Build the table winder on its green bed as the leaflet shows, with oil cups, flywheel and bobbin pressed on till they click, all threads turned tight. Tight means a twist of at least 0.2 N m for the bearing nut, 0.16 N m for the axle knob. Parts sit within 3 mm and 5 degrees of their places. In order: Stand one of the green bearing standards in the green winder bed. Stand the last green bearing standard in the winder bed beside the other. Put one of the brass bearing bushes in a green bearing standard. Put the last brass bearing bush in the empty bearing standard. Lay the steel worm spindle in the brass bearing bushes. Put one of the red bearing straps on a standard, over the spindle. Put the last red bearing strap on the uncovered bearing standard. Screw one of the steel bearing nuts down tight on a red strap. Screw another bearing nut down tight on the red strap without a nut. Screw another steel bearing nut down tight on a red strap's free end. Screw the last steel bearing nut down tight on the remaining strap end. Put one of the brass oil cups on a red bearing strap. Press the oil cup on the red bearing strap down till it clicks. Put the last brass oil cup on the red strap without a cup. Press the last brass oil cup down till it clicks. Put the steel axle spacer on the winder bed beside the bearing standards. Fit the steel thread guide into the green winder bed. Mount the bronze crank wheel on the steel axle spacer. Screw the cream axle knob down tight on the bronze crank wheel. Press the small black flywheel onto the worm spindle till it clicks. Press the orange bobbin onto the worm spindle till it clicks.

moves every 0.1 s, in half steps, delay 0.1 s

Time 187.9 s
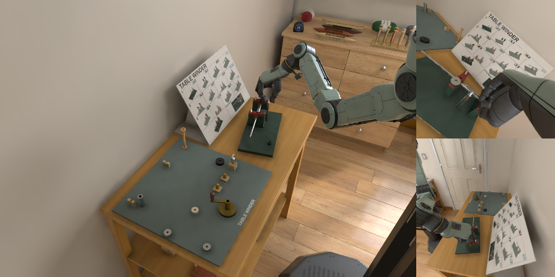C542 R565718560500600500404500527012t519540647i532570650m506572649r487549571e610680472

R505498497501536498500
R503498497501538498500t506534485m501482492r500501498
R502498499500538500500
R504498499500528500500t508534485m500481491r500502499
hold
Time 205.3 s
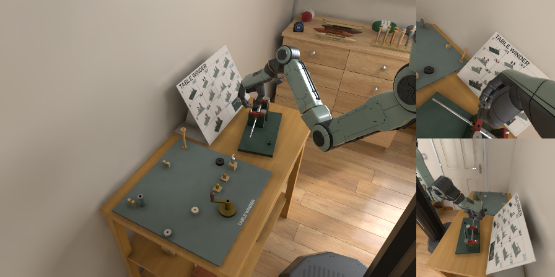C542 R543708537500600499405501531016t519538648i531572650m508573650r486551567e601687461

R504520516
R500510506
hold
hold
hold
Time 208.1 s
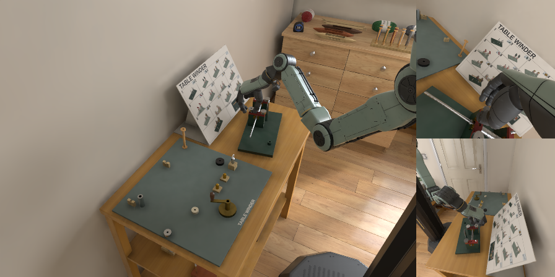C542 R540717536500600499405500531021t519533649i531572650m508573649r486551567e600689457

R544498498i500504500m500502501r500499506
R540500544i500503500r501497508
R530502573r501498508
R529500589
R513502574m498488496
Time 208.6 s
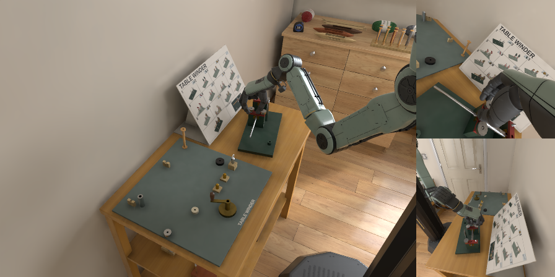C542 R546717541500600499404500530026t519537648i533581651m509581651r487548577e603687462

R485500548i498491498m499497499
R462496502r500500501
R459496453i500499500m500501501
R466500426r500500502
R472500420i500501500
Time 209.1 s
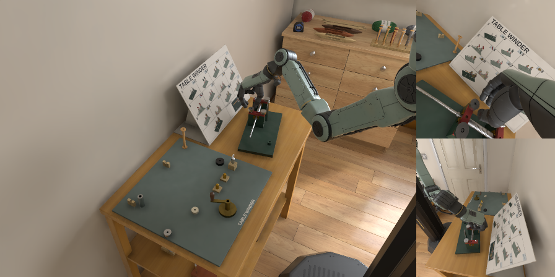C542 R542717543501600500405501531023t512533648i531575650m508575650r487548578e600687461

R489502428t511508500
R521500456t507509499
R540502499t501502500
R539500546
R533500576t498499500
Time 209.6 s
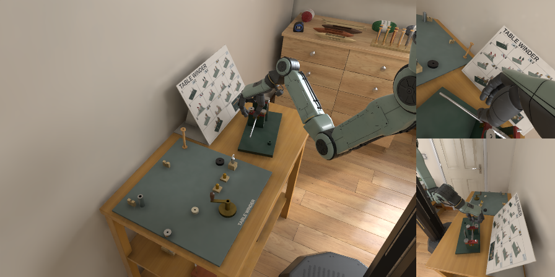C542 R544717533500600500405500531020t521537649i531576649m508577650r487548580e603691455

R532502588
R514502570m499489496
R483500545i497490499m500497499
R460498503m501500500
R458498455i500499500m500501500
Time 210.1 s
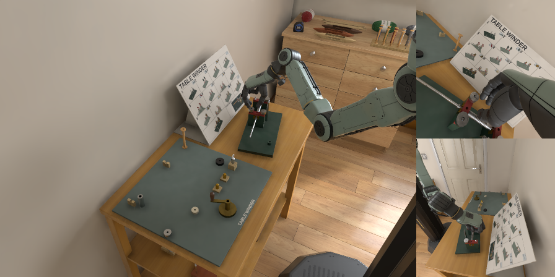C542 R545718549500600498405500531019t519537648i530575650m508575649r487548580e601683466

R468500427m500501500
R474500420
R487500426t511507500i500501500
R519500455t507509499
R540502499t501502500
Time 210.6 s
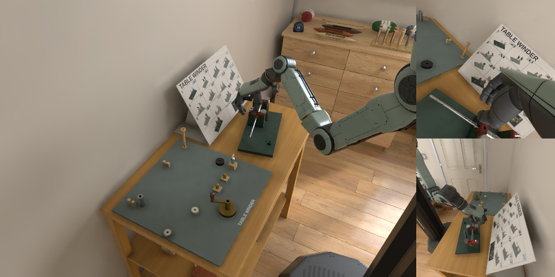C542 R540717533500600500405500531022t519535649i531575650m508576649r487548580e601691455

R539500546
R534500574
R532502588
R513502572m498489497
R483500547i498490498
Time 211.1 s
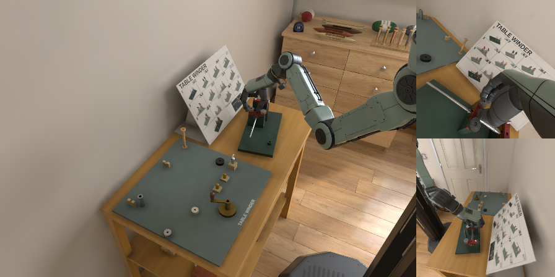C542 R548718546500600499405500530024t520537649i532582651m508577650r487548580e603684465

R460498501i499496499m500499500
R459498453i500499500m501501501
R468500427
R474500420i500501500m500501500
R487500428t511508499
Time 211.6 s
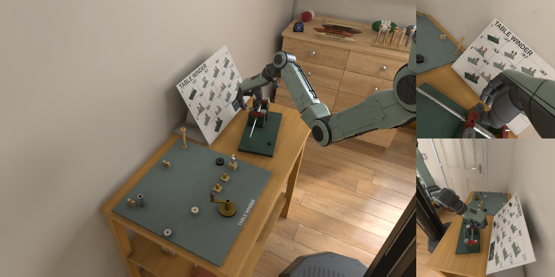C542 R541718542501600500405501531027t510529649i531575650m508575650r487548580e600687461

R521500456t506508499
R540502499t501502499
R539502546t499500500
R533500576
R532500588
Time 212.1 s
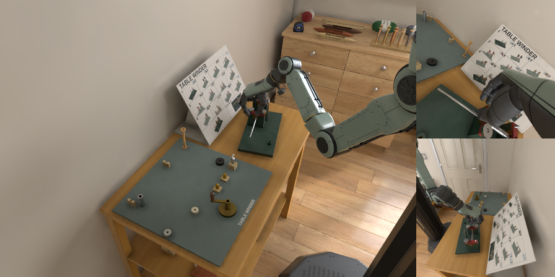C542 R545718534500600499405500530022t521537648i530576650m509581651r487548580e603691455

R514502570m499489497
R483502545i498490498m500497499
R466498520i500496500
R474498503i500499500m500501500
Ri500501500
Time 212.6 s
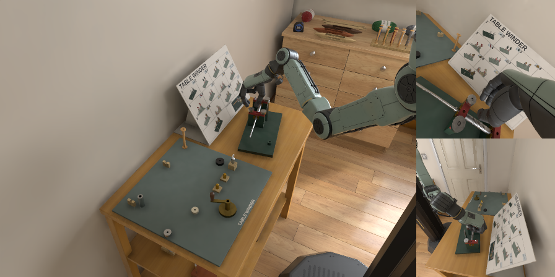C542 R544718550500600499405501531019t520537649i531575650m508575649r487548580e601682467

Ri500501500
hold
hold
R491498466t500501500i500499500m500499500
R481498433502500501500t500502500
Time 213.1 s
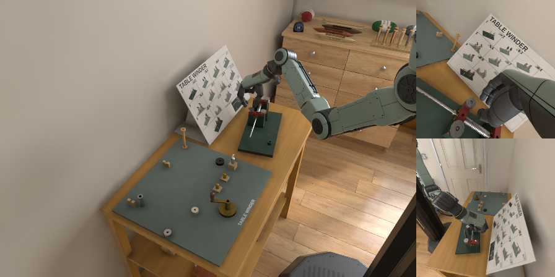C542 R543718550500600499405500531020t520537649i531576650m508576649r487548580e600682467

R478500421t500506498i500497499m500498499r500500498
R478500421t508514497i499495498m500495498r500500496
R496500441t509521496i499495499
R525502478t503512497r500500496
R536502527t501504499i500498500m500498500r500500497
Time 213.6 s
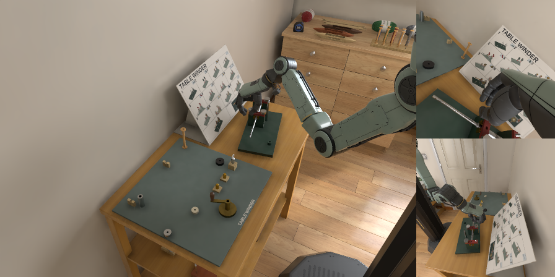C542 R541717531500600501405500531003t520548646i530570648m508571648r487548576e602692453

R534500563t499490503i501504501m500503502r500500504
R530500581t499488504r500500506
R529502583
R506502562t499497500m499494498
R477500525t500499500i499493499m500499500
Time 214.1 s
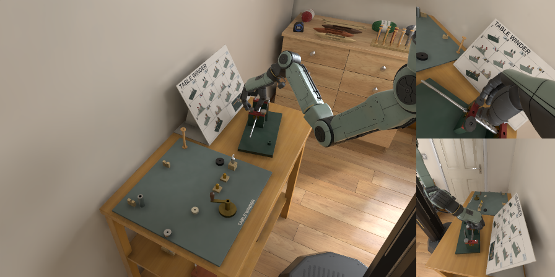C542 R547718546500600500405500530019t520539649i532579651m508575650r487548580e603685464

R462498473i500498500
R466498437t500501500
R472500422t500501500i500501500
R476502421
R497502443t510512499
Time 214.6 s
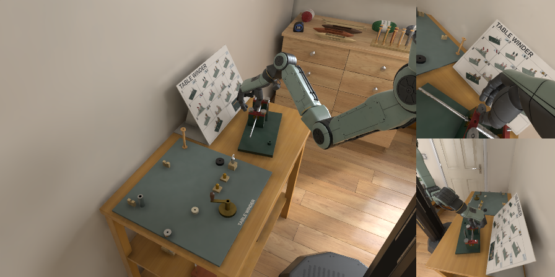C542 R541718539500600500405500531025t512529650i531573650m508573650r487548580e601688459

R527500478t503505499
R537500525t500501500
R534502563t499499500
R530500581
R527502582m498491497
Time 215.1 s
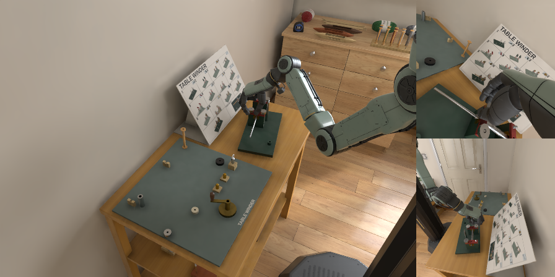C542 R545718539499600500405499530021t520539649i531576650m509582652r487548580e603688460

R503500557i498493499m499494498
R475498522i499493499m500499500
R463498475i500498500
R468500437m500501500
R472502422i500501500
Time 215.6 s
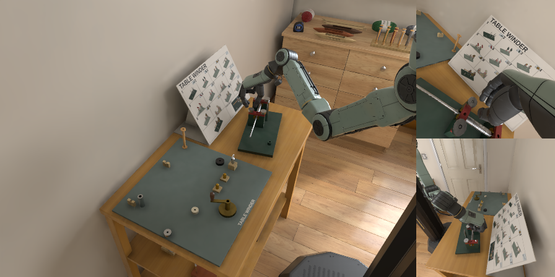C542 R543718545500600500405500531016t517538649i531573650m508573650r487548580e601686462

R478502421t508503500
R498500441t511511499
R525500476t503505499
R534502526t500501500
R534502565
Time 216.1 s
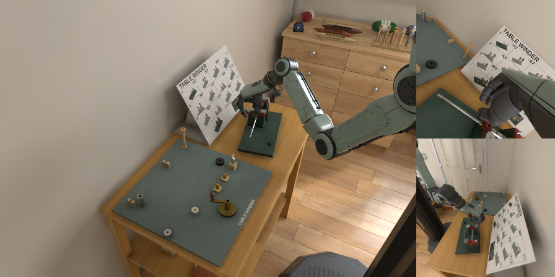C542 R543718532500600501405500531015t521539648i531574650m508574650r487548580e603692454

R530500581
R527500582m498490497
R505500557i498493498
R477498523i499493498m500499500
R463498475i500499500
